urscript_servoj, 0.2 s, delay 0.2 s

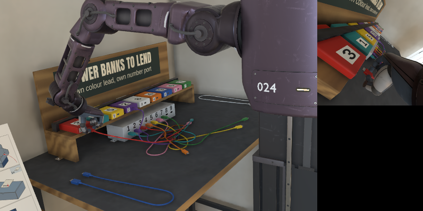R joints -1 104 -78 72 -69 58 -31, 10 -655 934, -8 -8 -99, -100 2 8, 2, tips 16 29 90, 17 49 92, 5 38 53, -9 36 47, -18 35 43. Torso joints 752. Base. Camera 712 174 1322, -76 -59 -29, -59 80 -9
servoj([-0.0235, 1.8086, -1.3647, 1.2623, -1.1988, 1.0051, -0.5465])
rq_move(248)
set_thumb([0.016, 0.029, 0.090])
set_index([0.017, 0.049, 0.092])
set_middle([0.005, 0.038, 0.053])
set_ring([-0.009, 0.036, 0.047])
set_little([-0.018, 0.035, 0.043])
set_torso([0.752])
set_base([0.000, 0.000, 0.0000])

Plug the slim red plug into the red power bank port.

servoj([-0.0215, 1.8000, -1.3640, 1.2363, -1.1931, 1.0128, -0.5636])
rq_move(255)
set_thumb([0.017, 0.039, 0.084])
set_index([0.017, 0.040, 0.086])
set_ring([-0.009, 0.036, 0.046])
set_base([0.000, 0.000, 0.0001])
